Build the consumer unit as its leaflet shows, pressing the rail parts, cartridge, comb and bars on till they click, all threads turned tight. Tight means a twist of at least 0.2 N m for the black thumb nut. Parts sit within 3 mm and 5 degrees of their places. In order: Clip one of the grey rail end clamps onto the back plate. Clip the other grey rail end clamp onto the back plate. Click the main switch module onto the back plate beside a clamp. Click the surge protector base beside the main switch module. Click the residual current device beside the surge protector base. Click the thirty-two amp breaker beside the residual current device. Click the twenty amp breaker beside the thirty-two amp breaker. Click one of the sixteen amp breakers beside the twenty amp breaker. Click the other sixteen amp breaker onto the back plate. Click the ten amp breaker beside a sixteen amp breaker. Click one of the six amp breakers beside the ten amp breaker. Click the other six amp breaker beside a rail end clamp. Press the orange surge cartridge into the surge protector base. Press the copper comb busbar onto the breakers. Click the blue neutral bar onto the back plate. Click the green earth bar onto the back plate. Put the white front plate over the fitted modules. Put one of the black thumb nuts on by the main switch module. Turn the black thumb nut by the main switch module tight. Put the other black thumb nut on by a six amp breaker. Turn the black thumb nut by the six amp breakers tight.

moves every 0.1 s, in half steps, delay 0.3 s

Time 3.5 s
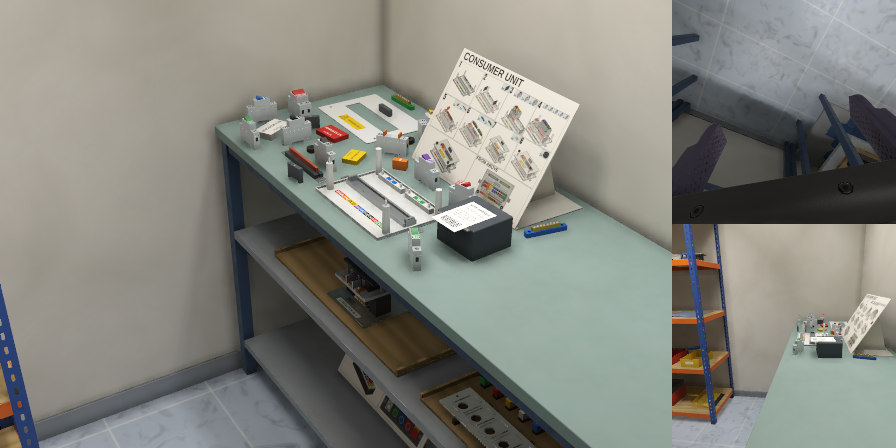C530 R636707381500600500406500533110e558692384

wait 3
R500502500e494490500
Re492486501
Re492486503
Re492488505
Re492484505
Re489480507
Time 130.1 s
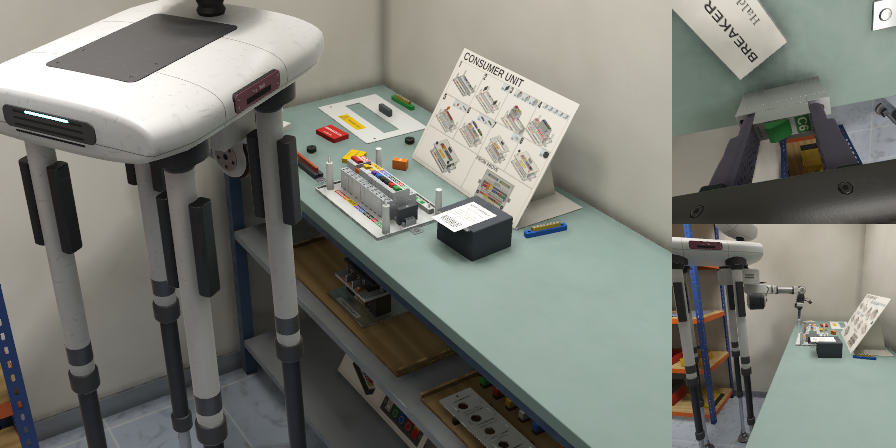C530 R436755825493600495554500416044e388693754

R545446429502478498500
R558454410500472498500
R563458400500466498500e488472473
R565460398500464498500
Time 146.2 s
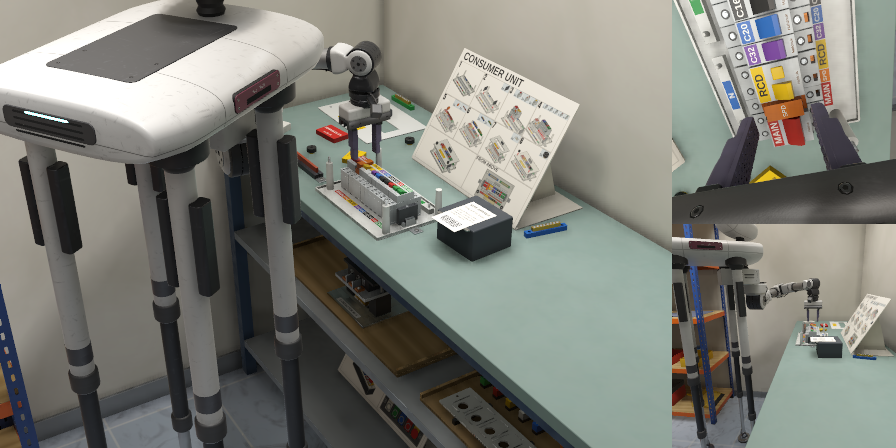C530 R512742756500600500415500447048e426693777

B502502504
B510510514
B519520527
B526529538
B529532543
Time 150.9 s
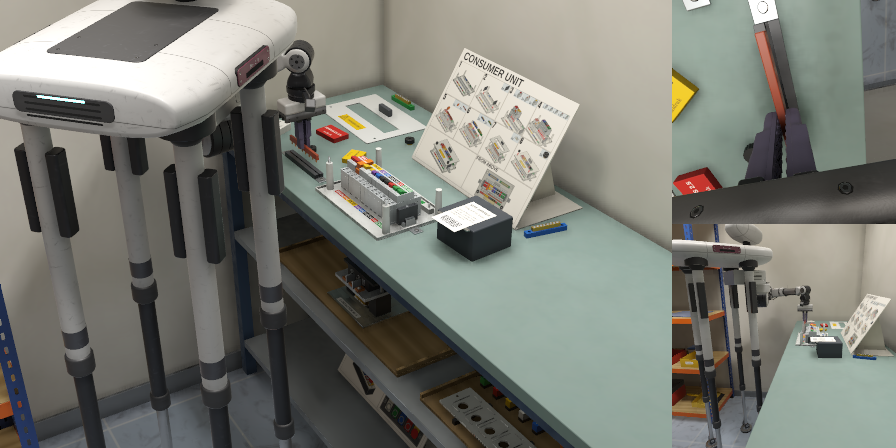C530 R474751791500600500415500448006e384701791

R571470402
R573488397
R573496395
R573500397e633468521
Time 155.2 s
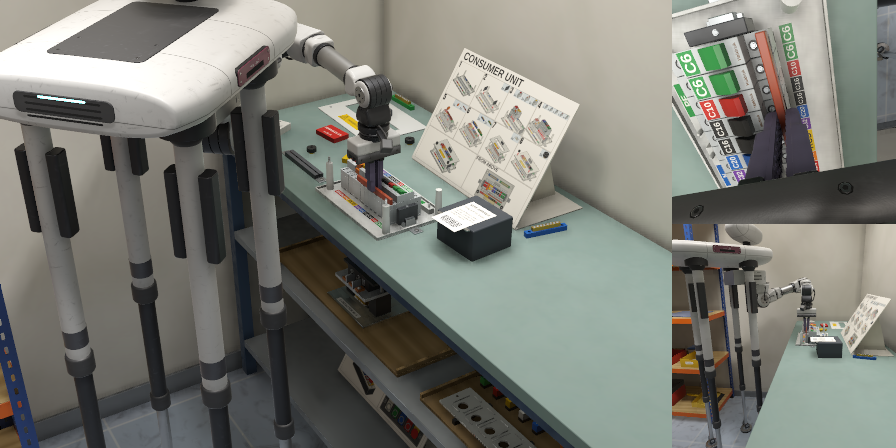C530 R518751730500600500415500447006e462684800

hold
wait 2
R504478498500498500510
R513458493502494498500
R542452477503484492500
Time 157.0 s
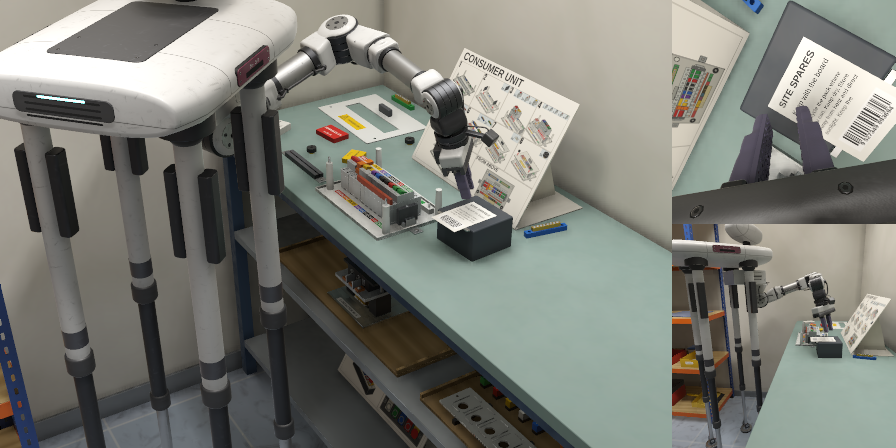C530 R571741704528595511481516403023e500678772

R627524516488458475500
R607538515489464479500
R581550513491472481500
R546552509495484488500
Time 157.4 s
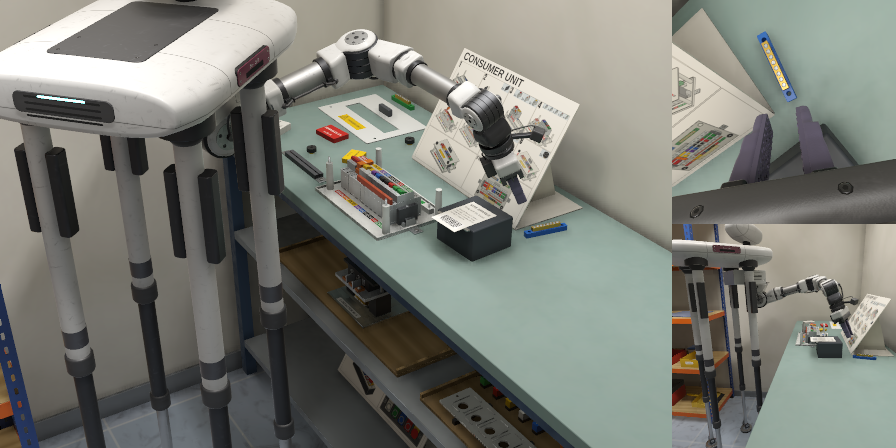C530 R598744703540590514517508402023e511682760

R516546505
R502534502
R500522502
hold
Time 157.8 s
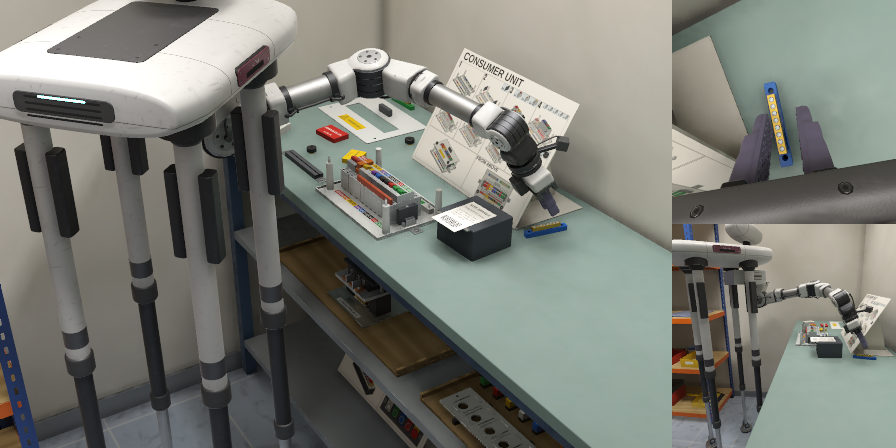C530 R612753705546587517534500406023e516691753

hold
hold
R493516512500498500500
R487530521500496500500
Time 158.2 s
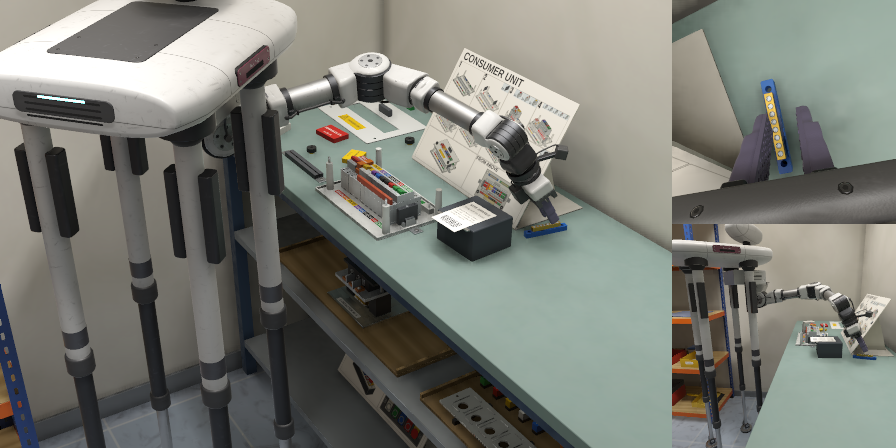C530 R612757705547587517534500406023e517693753

R489530517
R498522506
R500520500
R500520500500500500484
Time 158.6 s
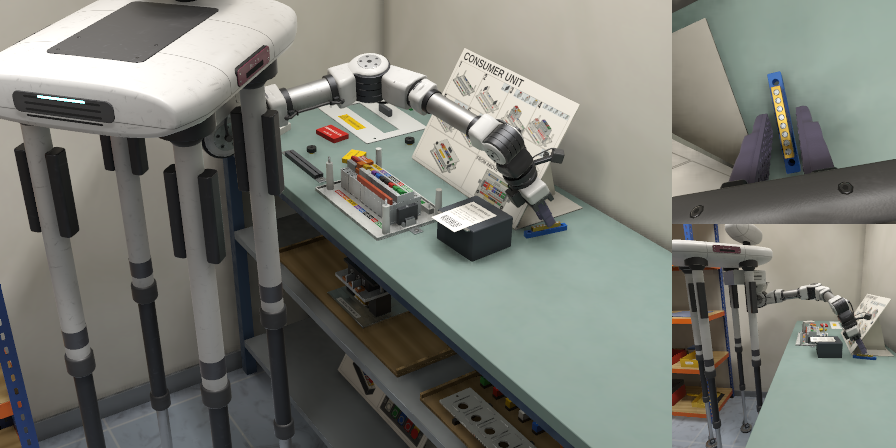C530 R611761708547587518535500407023e516694755

R500516500
R500510500
hold
R500502500
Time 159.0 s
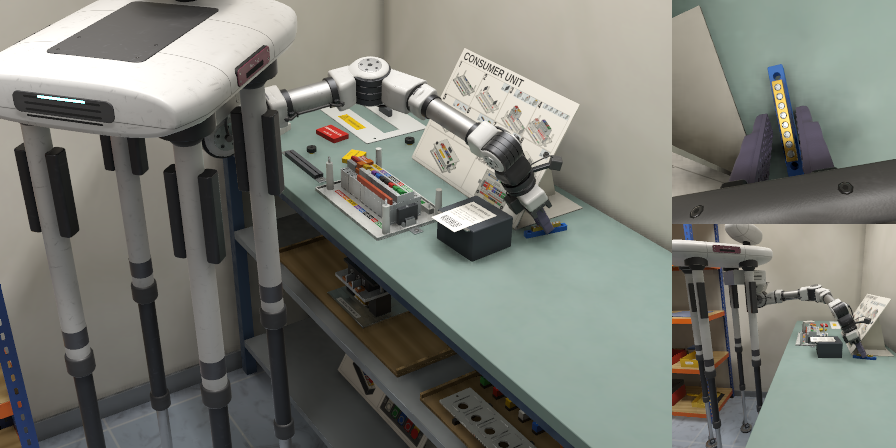C530 R610765708547587518536500407023e516696755

hold
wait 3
R500480500
R498454498500502500500
R492426493500508502500
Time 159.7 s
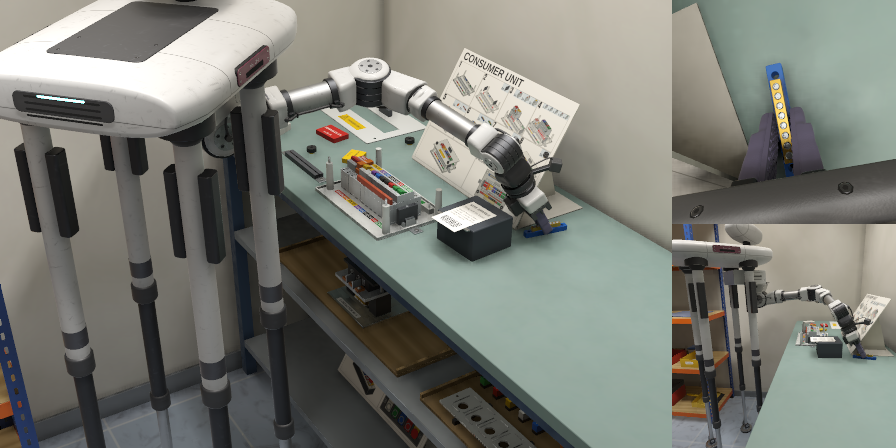C530 R610766708547587518535500407013e516697755

R481412487500514504500
R456412471500522506500
R427422453501528508500
R405440446501532510500
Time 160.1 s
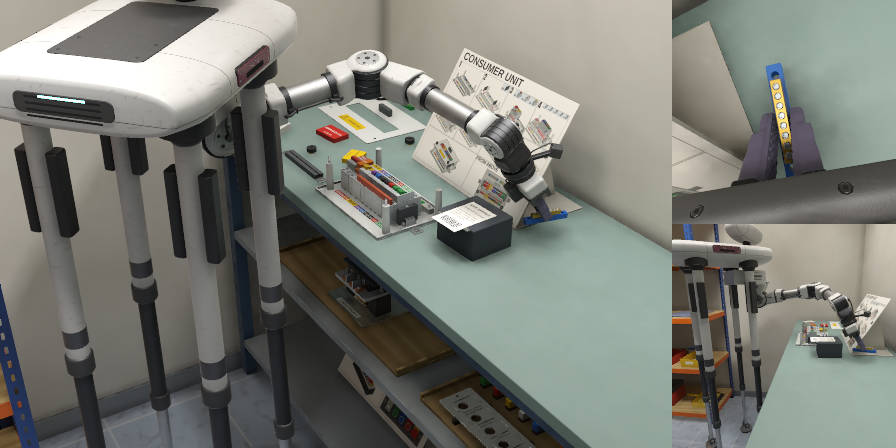C530 R609755707546587516532501405013e515693756

R393458449499536510500
R387472479499538508500
R385478514499538508500
R392486551499540508500
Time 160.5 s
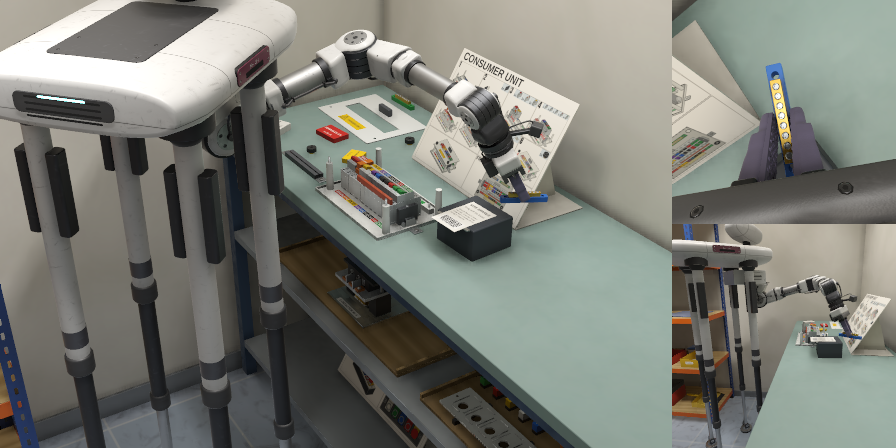C530 R593740698544590507511502401013e510683761

R405492576498542506500
R418498593498542504500
R425500601498542504500
R429502606496542502500
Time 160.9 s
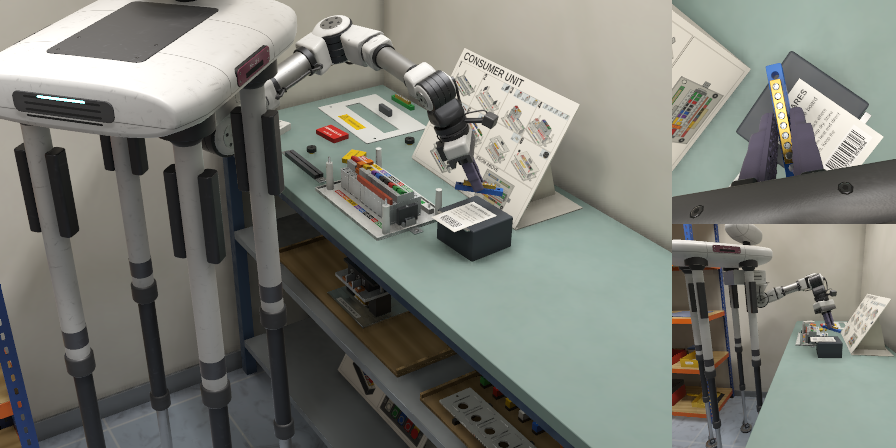C530 R570735703540591494482502402013e497679776

R431502606496542500500
R433502606496540498500
R433502606496540498500
R431504608494538496500
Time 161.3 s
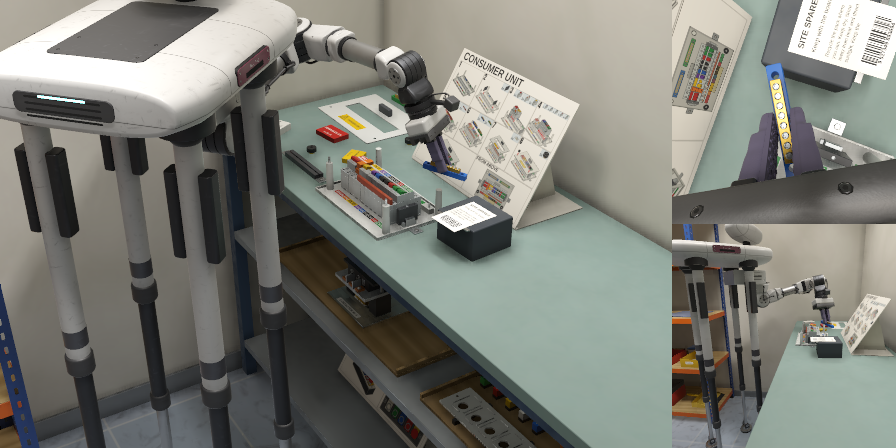C530 R554735724535591480453499412013e473686796

R431510606494536494500
R433526604494534494500
R440544596494532494500
R455564571496526496500
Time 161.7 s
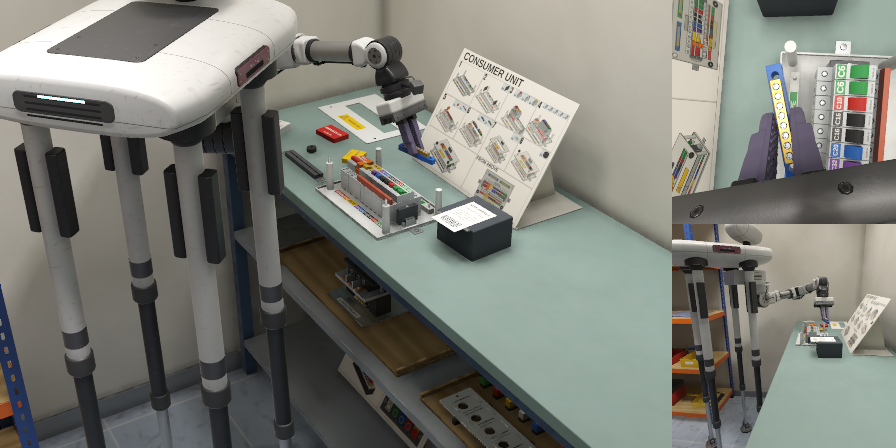C530 R540735746531590468430498428013e448699806

R473576540498518496500
R491568517
R498552506500502500500e494538494
R500532500e500524496
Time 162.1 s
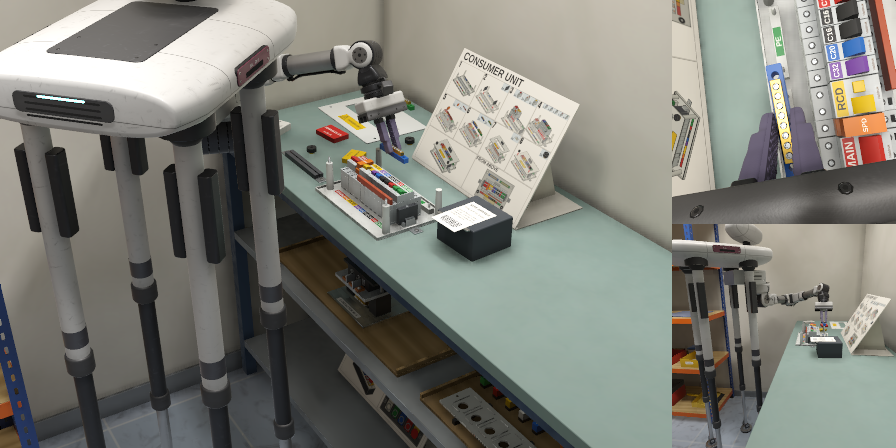C530 R529745762527587458417500445013e429714807

R500518500
R500508500
hold
hold
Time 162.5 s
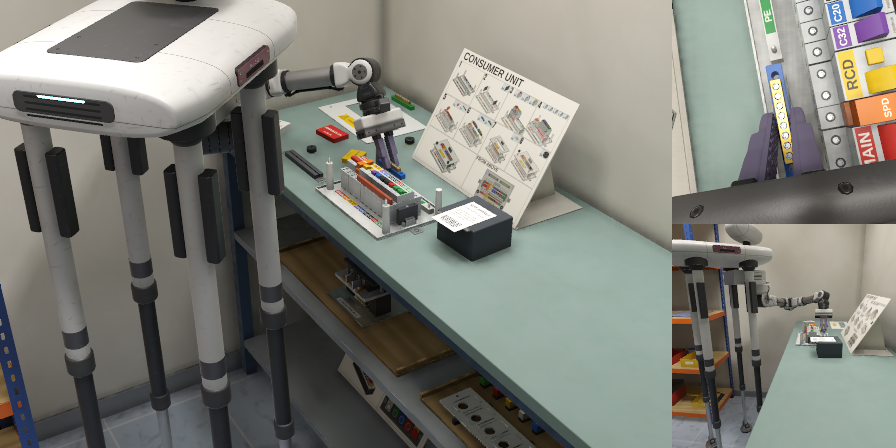C530 R528755764526587458415500447013e426722805

hold
R500506500
R500512500
R500514500
R500512500
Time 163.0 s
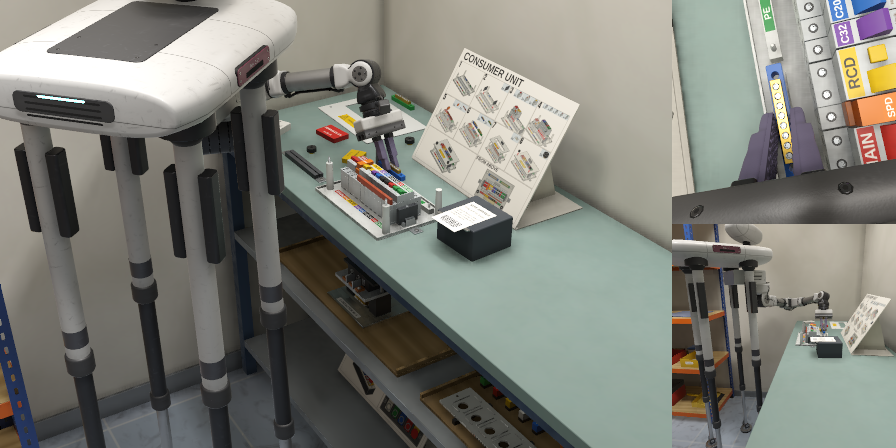C530 R528756764526587458415500447013e426722805

R500510500
R500510500
hold
hold
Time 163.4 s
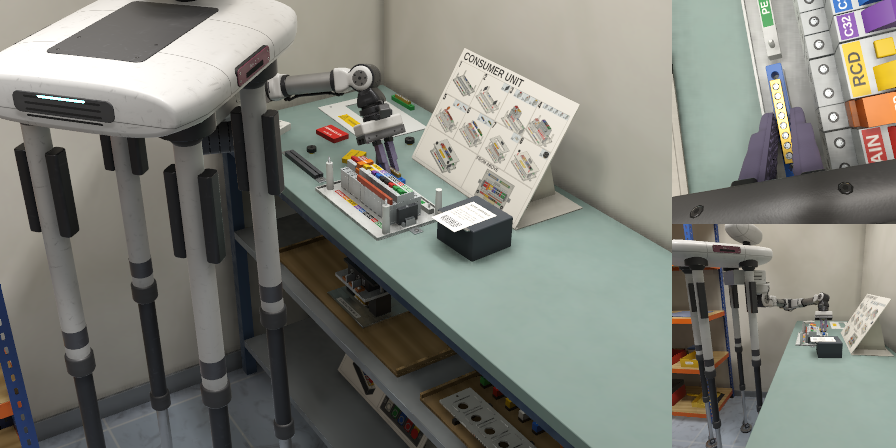C530 R528759764526587458415500447013e426723805

hold
R500506500
R500514498
R502520498
R502524496
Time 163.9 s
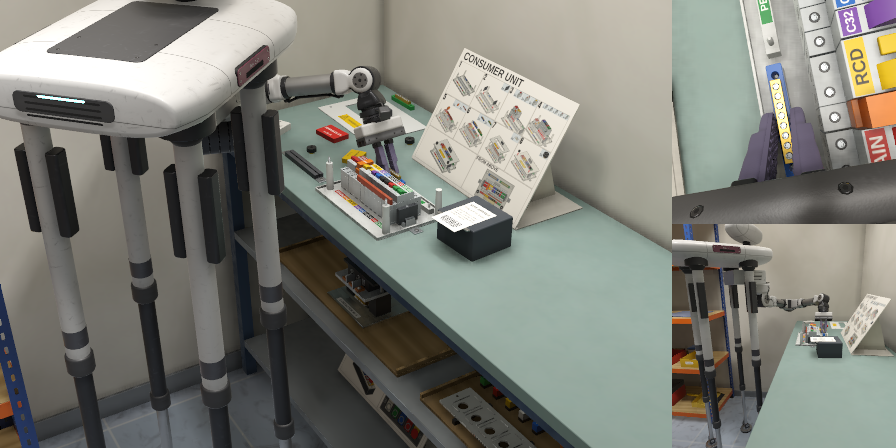C530 R528760763526587458415500447013e426724805

R502528496
hold
R502512498
R500498502
